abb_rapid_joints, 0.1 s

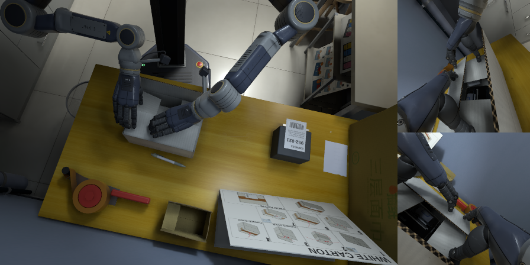R joints 38 62 -101 109 9 -85 87, 502 -107 879, 23 -4 -97, 96 -17 24, 83, tips 20 2 126, 20 97 127, 4 101 126, -12 100 122, -28 100 105. L joints 29 75 -94 69 111 -50 -54, 540 22 866, 1 -10 -99, -16 98 -10, 96, tips 17 32 110, 18 -127 109, 3 -127 110, -13 -128 107, -30 -123 85. Torso joints 562. Base. Camera 810 31 1645, -29 8 -95, 5 100 7
T_ROB_R: MoveAbsJ [37.9,62.0,-101.3,109.4,9.4,-85.4,87.1], vmax, fine, tool0;
T_ROB_R: g_MoveTo 82.8;
T_ROB_R: Set_thumb [20.1,1.5,125.7];
T_ROB_R: Set_index [20.3,97.3,126.8];
T_ROB_R: Set_middle [4.0,101.3,125.8];
T_ROB_R: Set_ring [-12.0,100.3,121.5];
T_ROB_R: Set_little [-28.2,100.0,104.7];
T_ROB_L: MoveAbsJ [28.9,74.7,-94.3,68.8,111.3,-50.5,-54.4], vmax, fine, tool0;
T_ROB_L: g_MoveTo 96.0;
T_ROB_L: Set_thumb [16.5,32.0,109.6];
T_ROB_L: Set_index [18.0,-127.1,108.6];
T_ROB_L: Set_middle [3.1,-127.0,110.3];
T_ROB_L: Set_ring [-12.6,-128.2,106.9];
T_ROB_L: Set_little [-30.1,-123.0,85.4];
Set_torso [562.4];
Set_base [0.0,0.0,0.0];

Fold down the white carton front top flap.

T_ROB_R: MoveAbsJ [38.8,62.0,-101.6,109.1,10.3,-84.1,86.2], vmax, fine, tool0;
T_ROB_R: g_MoveTo 66.9;
T_ROB_R: Set_thumb [15.1,8.5,126.7];
T_ROB_R: Set_index [20.4,89.5,127.1];
T_ROB_R: Set_middle [4.0,94.3,125.8];
T_ROB_R: Set_ring [-13.0,92.3,121.5];
T_ROB_R: Set_little [-27.2,94.0,107.7];
T_ROB_L: MoveAbsJ [28.4,74.2,-94.5,68.0,111.2,-50.9,-55.5], vmax, fine, tool0;
T_ROB_L: Set_thumb [15.5,31.1,110.6];
T_ROB_L: Set_index [21.0,-124.8,111.5];
T_ROB_L: Set_middle [3.5,-125.9,111.1];
T_ROB_L: Set_ring [-12.6,-128.2,106.8];
T_ROB_L: Set_little [-29.8,-123.0,85.3];
Set_base [0.1,0.2,0.0];
